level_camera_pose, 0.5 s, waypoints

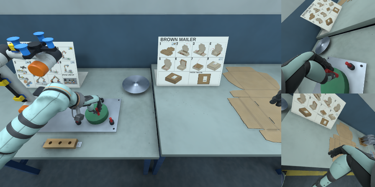R 347 228 166, -19 94 -28, 53 34 77, 81, tips 13 -10 103, 18 89 104, 3 90 105. L -202 442 314, -1 100 0, -51 0 -86, 3, tips 13 -30 104, 19 -46 105, 3 -46 105. Base. Head 0 36. Camera 555, 0 72 69, 100 0 0
R587557291481594472553534577081t500500500i500500500m500500500 L450610329499600500449500414003t500500500i500500500m500500500 B500500500 E500500

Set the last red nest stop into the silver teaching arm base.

R587557292481594472553534577081 L444613351499600500479500402000t500491497i498505499m501503498
